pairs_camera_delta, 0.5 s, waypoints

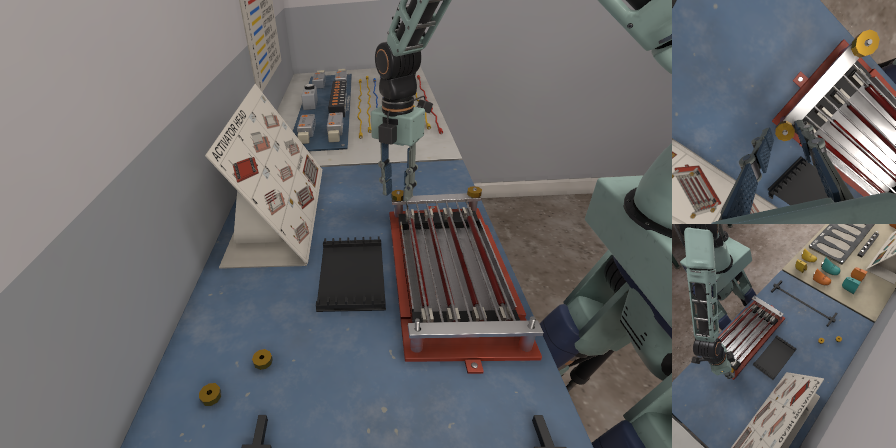R 140 -82 930, 9 82 57, 80 29 -53, 40. Base. Camera 564, -8 -81 -57

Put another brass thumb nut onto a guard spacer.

position x=-22 y=-8 z=-38 rotation rx=-0.4 ry=-4.0 rz=-2.7 | base forward=+0 left=+0 turn_left=+0.0
